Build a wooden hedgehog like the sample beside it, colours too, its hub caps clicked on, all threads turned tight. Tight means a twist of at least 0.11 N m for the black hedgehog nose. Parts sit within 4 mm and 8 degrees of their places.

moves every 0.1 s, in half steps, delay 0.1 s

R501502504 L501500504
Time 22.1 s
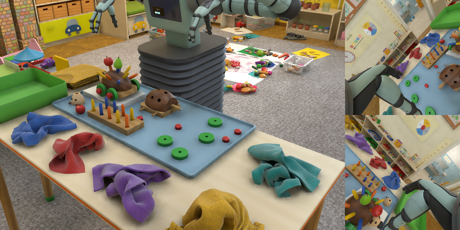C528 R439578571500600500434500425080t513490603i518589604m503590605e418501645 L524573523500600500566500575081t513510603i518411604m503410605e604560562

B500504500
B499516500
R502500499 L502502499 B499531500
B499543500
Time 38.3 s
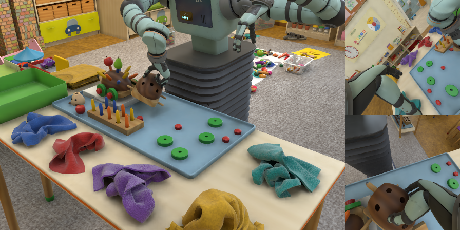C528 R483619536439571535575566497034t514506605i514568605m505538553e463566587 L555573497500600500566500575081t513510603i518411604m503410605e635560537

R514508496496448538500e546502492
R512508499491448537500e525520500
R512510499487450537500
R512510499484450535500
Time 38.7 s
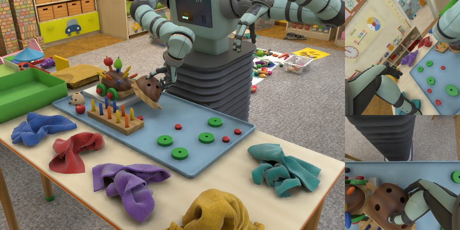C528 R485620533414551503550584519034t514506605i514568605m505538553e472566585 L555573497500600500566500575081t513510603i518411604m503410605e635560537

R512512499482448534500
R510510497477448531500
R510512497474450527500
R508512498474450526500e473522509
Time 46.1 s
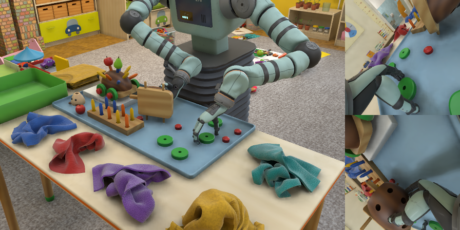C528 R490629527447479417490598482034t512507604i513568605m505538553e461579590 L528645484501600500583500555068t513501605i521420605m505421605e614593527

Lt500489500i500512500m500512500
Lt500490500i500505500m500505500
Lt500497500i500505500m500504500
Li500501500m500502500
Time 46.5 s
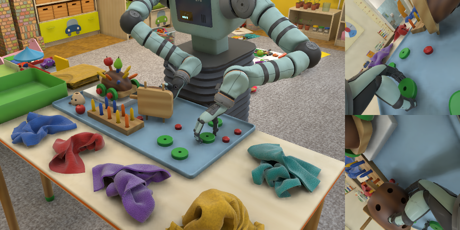C528 R490629527447479417490598482034t512507604i513568605m505538553e461579590 L528645484501600500583500555048t513492605i520431605m505431605e614593527

Lt500495500i500503500m500504499
Rt502530494 Lt500489499i499504500m500505499
L499496502
L498488501t500489499i499506499m500506499
L492476500501502502500
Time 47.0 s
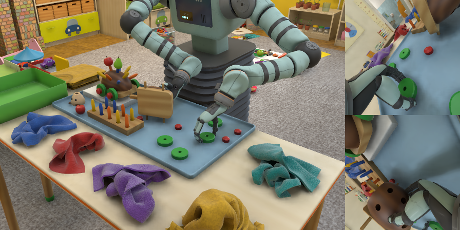C528 R490629527447479417490598482034t513507604i513568605m505538553e461579590 L528644484500600500583500555047t513491605i520432606m505432605e614592527

L478462504500504500500
L461448502500506500500t501489499
L443434503500510500500
L429424506500512500500
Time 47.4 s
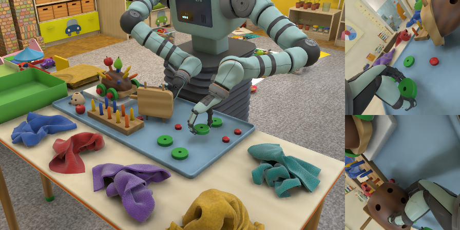C528 R490629527447479417490598482034t513507604i513568605m505538553e461579590 L522635484500600500585500552047t513491605i520432605m505432605e611589524

L418420511500514500500
L414422520498514501500
L414424533498514501500e423488466
L417426546500516500500e422486471
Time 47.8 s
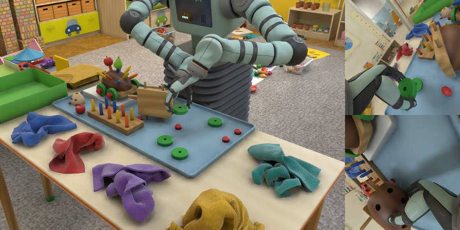C528 R490629527447479417490598482034t513507604i513568605m505538553e461579590 L504618487501600499590500543047t513491605i520432605m505432605e598585515

L422432558500516500500
L428440571501514502500
L435450583501514502500
L448464586500514500500
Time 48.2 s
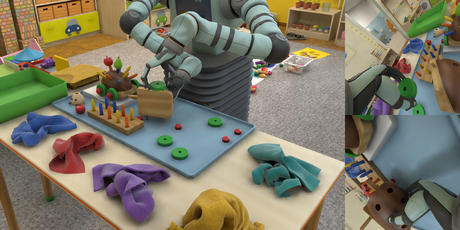C528 R490629527447479417490598482034t513507604i513568605m505538553e461579590 L487604500500600500595500533047t513491605i520432605m505432605e582581510

L459484581500512500500
L472502567500510500500
L481514546501506502500
L491518527501504502500
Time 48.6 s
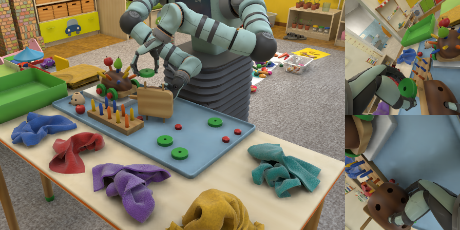C528 R490629527447479417490598482034t513507604i513568605m505538553e461579590 L479601516501600499597500525047t513491605i520432605m505432605e571580509

L497520513
L499516504
hold
hold
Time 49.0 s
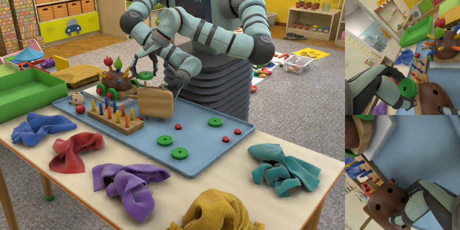C528 R490629527448479417490598482034t513507604i513568605m505538553e461579590 L478604518500600499597500523047t513491605i520432605m505432605e570582510

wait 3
L499504502499500498500
L497510503499500496500
L499514504
L499516504
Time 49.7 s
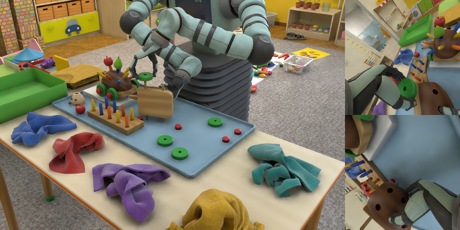C528 R490629527447479417490598482034t513507604i513568605m505538553e461579590 L478605518501600499597499523047t513491605i520432605m505432605e569583510

L501516502e497516505
L501514502
hold
hold
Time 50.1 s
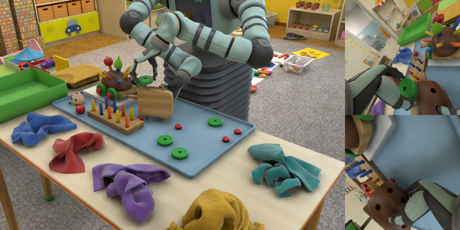C528 R490629527448479417490598482034t513507604i513568605m505538553e461579590 L478608518502600499597499523047t513491605i520432605m505432605e570586511

L501504504
hold
L501502502
L501502502
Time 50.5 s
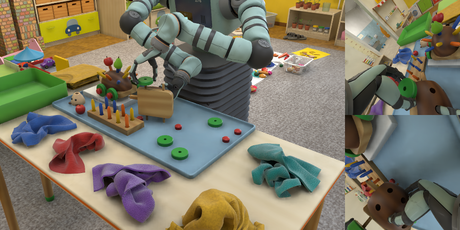C528 R490629527448479417490598482034t513507604i513568605m505538553e461579590 L478609518502600499597499523047t513491605i520432605m505432605e570586511

hold
hold
L501512504
L501522504
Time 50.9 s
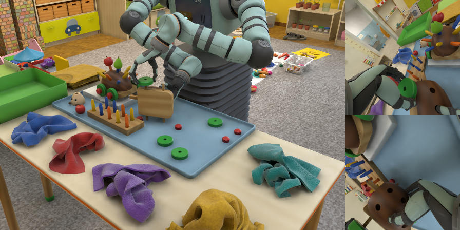C528 R490629527448479417490598482034t513507604i513568605m505538553e461579590 L478609518502600499597499523047t513491605i520432605m505432605e570586511

L501522502501500502500
L501518502
hold
hold
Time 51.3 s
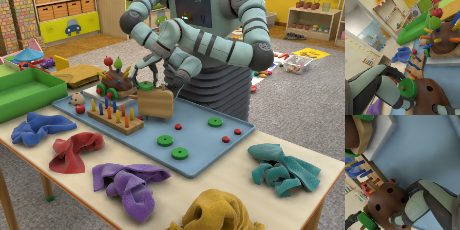C528 R490629527448479417490598482034t513507604i513568605m505538553e461579590 L478614518501600499597499523047t513491605i520432605m505432605e571589512

hold
L501504504496500501500
L501506504494500502500
L501504504496500501500
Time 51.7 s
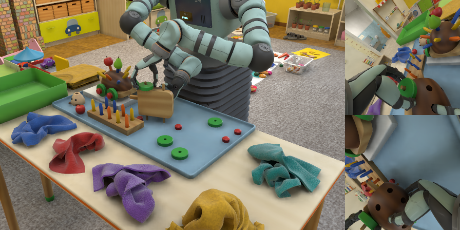C528 R490629527448479417490598482034t513507604i513568605m505538553e461579590 L478614518500600498597500523046t513491605i520432605m505432605e571589512

L501504504
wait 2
Lt500495500i500503500m500503500
Lt500499500i500499500m500500501
Lt500501500m500499500
Lt500501500i500498500m500498500
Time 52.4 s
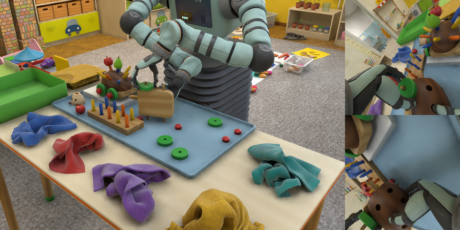C528 R490629527448479417490598482034t513507604i513568605m505538553e461579590 L478614518500600497597501523048t513492605i520432605m505431606e571590512

Lt500502500i500498500m500498499
Lt500503500i500497500m500497500
Lt500508500i500492500m500492500
Li500491500m500492500
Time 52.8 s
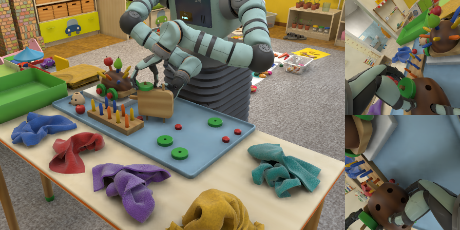C528 R490629527448479417490598482034t513507604i513568605m505538553e461579590 L478615518500600497597501523054t513494605i520428605m505428605e571590512

hold
hold
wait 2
L501498502
L499492498
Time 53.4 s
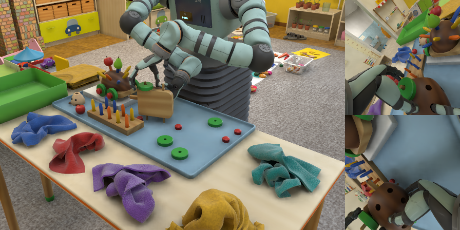C528 R490629527447479417490598482034t513507604i513568605m505538553e461579590 L478614518500600497597501523068t513501605i520420605m505421605e571590512

L498486486498498501500
L497480466500494500500
L496482439500490500500
L499486416500488500500
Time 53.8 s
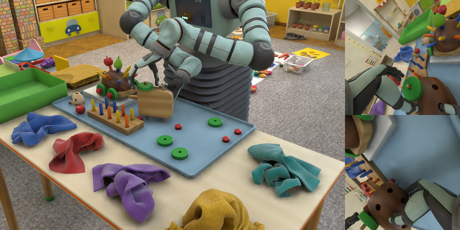C528 R490629527447479417490598482034t513507604i513568605m505538553e461579590 L478611514500600497597501525068t513501605i520420605m505421605e571587511

L507494399502486499500
L517506390502484499500
L534518392500482500500
L552530400501482502500
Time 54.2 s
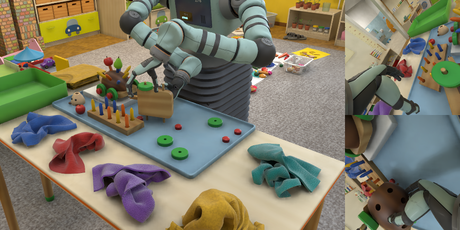C528 R490629527448479417490598482034t513507604i513568605m505538553e461579590 L479610492501600499594500535068t513501605i520420605m505421605e571584510

L567542410500482500500
L577548422500482500500
L578552436500484500500
L572558452500486500500
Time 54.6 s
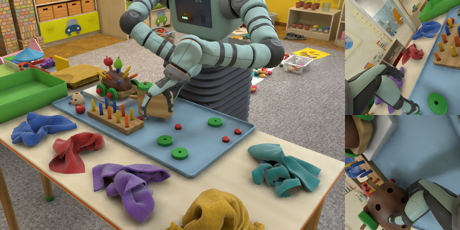C528 R490629527448479417490598482034t513507604i513568605m505538553e461579590 L492619471500600500588499547068t513501605i520420605m505421605e580586511

L560558468500488500500
L542554481498492501500
L524542490498496499500
L510530497
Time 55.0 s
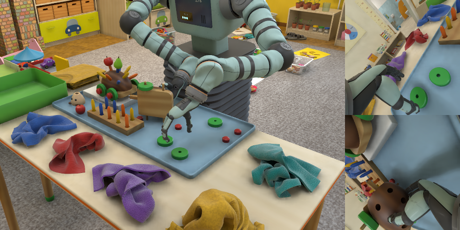C528 R490629527448479417490598482034t513507604i513568605m505538553e461579590 L505631463500600500584500555068t513501605i520420605m505421605e588590514

L501516502
L499506504
hold
hold
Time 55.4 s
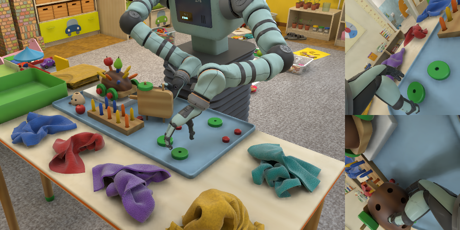C528 R490629527447479417490598482034t513507604i513568605m505538553e461579590 L507635462501600500583499555068t513501605i520420605m505421605e588591515

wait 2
L499512502
L499526502501500502500
L499536504
L499542502
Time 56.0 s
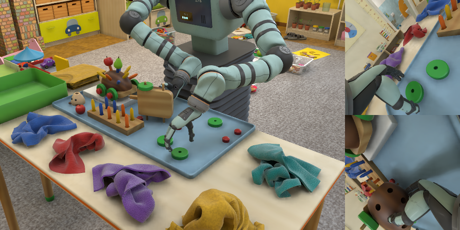C528 R490629527447479417490598482034t513507604i513568605m505538553e461579590 L506638462500600501583500555068t513501605i520420605m505421605e587593515

L499534502
L499522504
L501510504
L501504502
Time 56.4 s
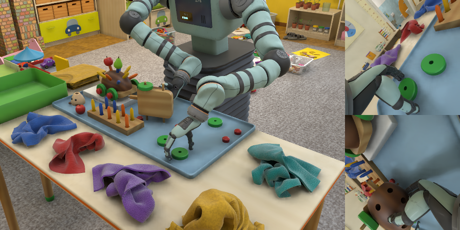C528 R490629527447479417490598482034t513507604i513568605m505538553e461579590 L506645462500600501583500555068t513501605i520420605m505421605e586596516

hold
hold
Lt500498500i500504500m500503500
Lt500492500i500509500m500508500
Lt500488500i500513500m500512500
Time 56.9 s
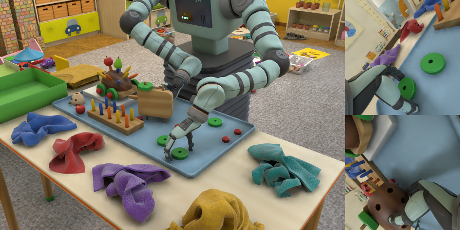C528 R490629527447479417490598482034t513507604i513568605m505538553e461579590 L506645462500600500583500555065t513500605i520422605m505422605e586596517

Lt500489500i500506500m500511500
Lt500496500i500505500m500505500
Lt500501500i500501500m500501500
Rt501529494i503476496 Lt500496500i500503500m500502500
Lt500491499i500504500m500504499
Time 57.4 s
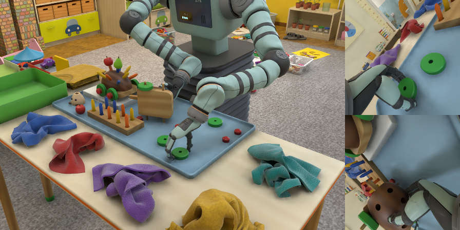C528 R490629527447479417490598482034t513507604i513568605m505538553e461579590 L506645462500600500583500555050t513493605i520431605m505430605e586596517

L501500504t500488499i500505500m500505499
Rt501530494 L499494504t500490499
L498484507t501489499i499508499m500507499
L496470518
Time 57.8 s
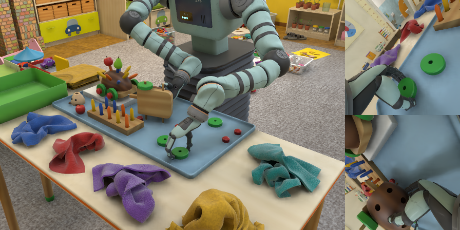C528 R490629527448479417490598482034t513506604i515568605m505538553e461579590 L506644462500600500583500555047t513490604i520431605m506431605e586596516

L494458533
L488444551500502500500
L484432566500504500500e515480496
L480426580500506500500
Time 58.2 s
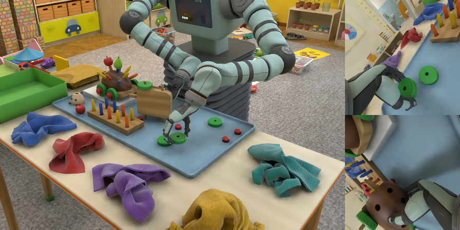C528 R490629527447479418490598482034t513506604i515568605m505538553e461579590 L504634471500600500584500554046t513491604i520432605m505432605e589593516

L478424590502506501500
L477424595502506501500
L477422595502506499500
L477424593502506499500
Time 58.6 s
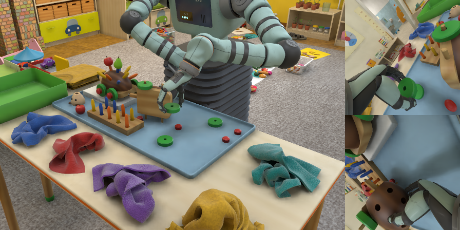C528 R490629527447479418490598482034t513506604i515568605m505538553e461579590 L500617490499600500586501551046t513491604i520432605m505432605e592587514

L476428591502506499500
Rt502530494i500476496 L480444582
L485464568502504499500
L488484549
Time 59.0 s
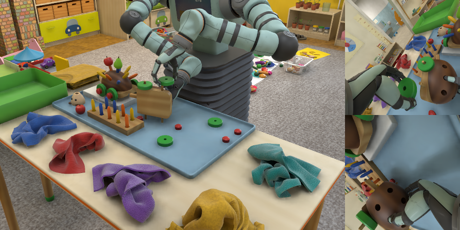C528 R490629527447479418490598482034t513506604i514568605m505538553e461579590 L495604508500600500588500548046t513491604i520432605m505432605e588580511

L492500531500502500500
L496510518
L500516506
hold
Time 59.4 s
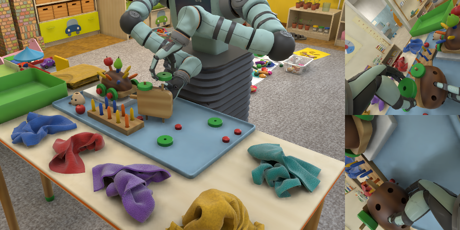C528 R490629527447479417490598482034t513507604i513568605m505538553e461579590 L494604513500600500588500547046t513491604i520432605m505432605e585579510

hold
L499502504
hold
hold
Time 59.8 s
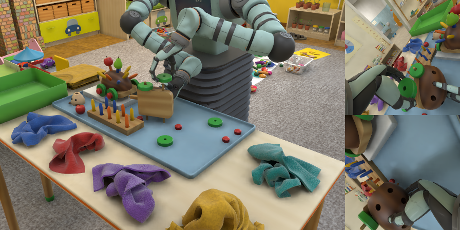C528 R490629527448479417490598482034t513507604i512568605m505538553e461579590 L494605513500600501588500547046t513491604i520432605m505432605e585580510

hold
L496504501
L494510500
L494514502
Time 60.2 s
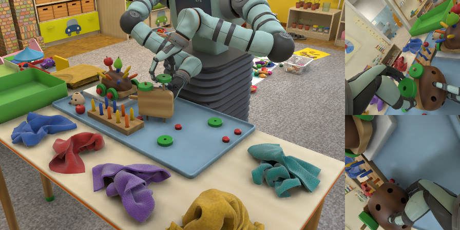C528 R490629527448479417490598482034t513507604i512568605m505538553e461579590 L493605513500600501588500547046t513491604i520432605m505432605e585580510

L499516502
L501514502
L501512502500500500500
L499508504
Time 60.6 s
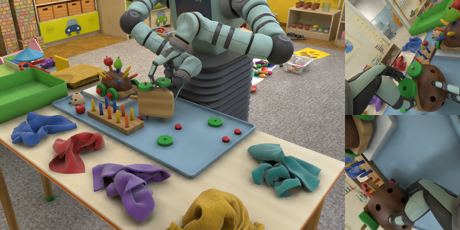C528 R490629527448479417490598482034t513507604i512568605m505538553e461579590 L493608513500600501588500547046t513491604i520433605m505432605e585582511

hold
L499504502
hold
hold
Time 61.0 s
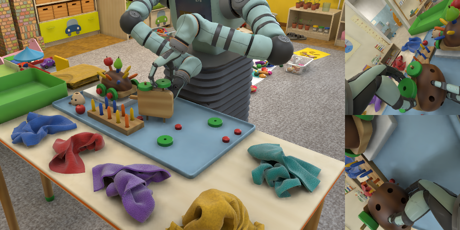C528 R490629527448479417490598482034t513507604i512568605m505538553e461579590 L493609513500600501588500547047t513491604i520433605m505432605e585583511

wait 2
L501512502502500499500
L501522502
L501522502
L501516502
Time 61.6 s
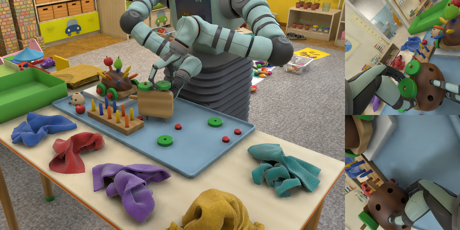C528 R490629527448479417490598482034t513507604i512568605m505538553e461579590 L493612513500600502588499547047t513491604i520433605m505432605e585584512

L501510502
hold
hold
hold
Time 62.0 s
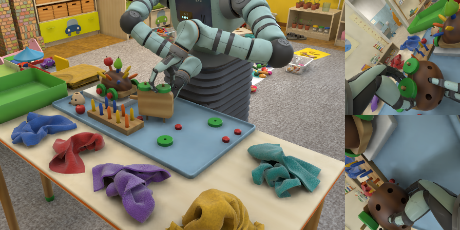C528 R490629527448479417490598482034t513507604i512568605m505538553e461579590 L493614513500600502588499547047t513491604i520433605m505432605e586586512

Lt501494500i500503500m500502500
Lt500501500i500501500m500501500
Li500499500m500499500
Lt500501500i500498500m500498500
Lt500501500i500497500m500497500
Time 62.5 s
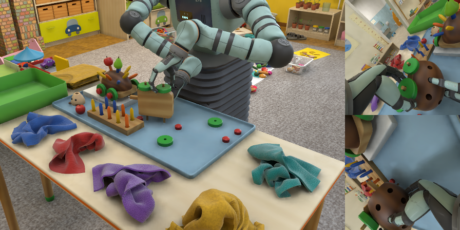C528 R490629527448479417490598482034t513507604i512568605m505538553e461579590 L493614513500600502588499547050t513494605i520432605m505431605e586586512

Lt500502500i500497500m500497500
Lt500507500i500493500m500493500
Lt500505500
Lt499503500i500495500
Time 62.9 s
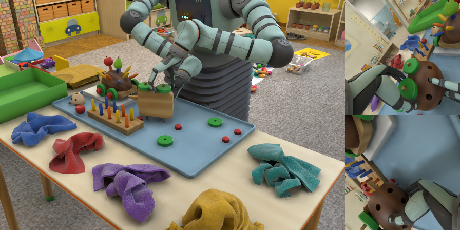C528 R490629527448479417490598482034t513507604i512568605m505538553e461579590 L493614513500600502588499547059t513498605i520426605m506426605e586586512

hold
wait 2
L503496503
L504490501502502499500e499496498
L516484492500504500500
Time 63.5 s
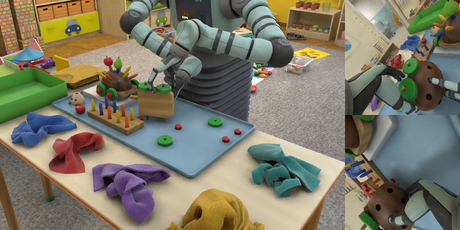C528 R490629527448479417490598482034t513507604i512568605m505538553e461579590 L493614513500600502588499547063t512499605i520423605m506423605e586585512

L534482481500508500500
L558484468500514500500
L583492454498518501500
L599504445498522501500e595470531
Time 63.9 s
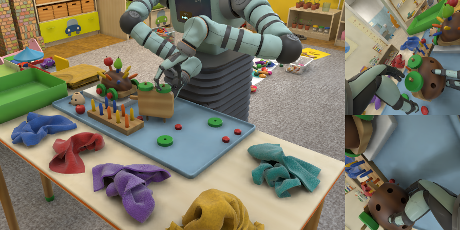C528 R490629527448479417490598482034t513507604i512568605m505538553e461579590 L501610508500600502591499541063t512499605i520423605m506423605e595582513

L605518442498524499500e589478539
L604534440498524499500e575486540
L600548441498526501500e558500539
L593558445498524501500e540518533
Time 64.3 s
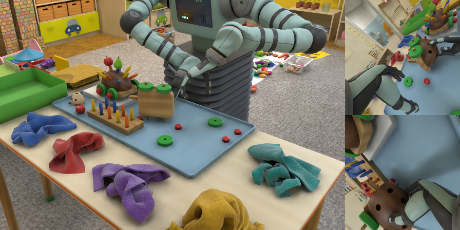C528 R490629527448479417490598482034t513507604i512568605m505538553e461579590 L523613494500600501597500525063t512499605i520423605m506423605e615577521

L583566454498520499500
L563568465498516499500
L541562477498512499500
L524550490499508498500
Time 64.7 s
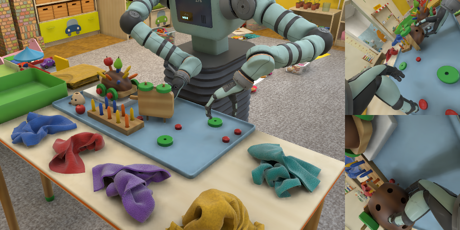C528 R490629527448479417490598482034t513507604i512568605m505538553e461579590 L541627483499600501600501510063t512499605i520423605m506423605e622582528

L510534499
L501520504
L499508504498500499500
hold
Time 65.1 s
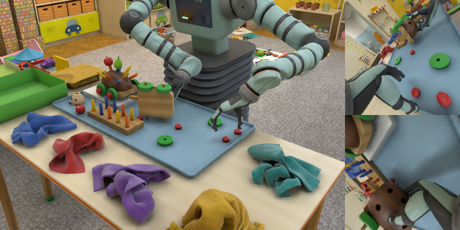C528 R490629527448479417490598482034t513507604i512568605m505538553e461579590 L544635482499600501600500506063t512499605i520423605m506423605e621587529

hold
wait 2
L499502502t500495500i500506500m500506500
L499504502t500489500i500512500m500511500
L501508502t500489500i500512500m500512500
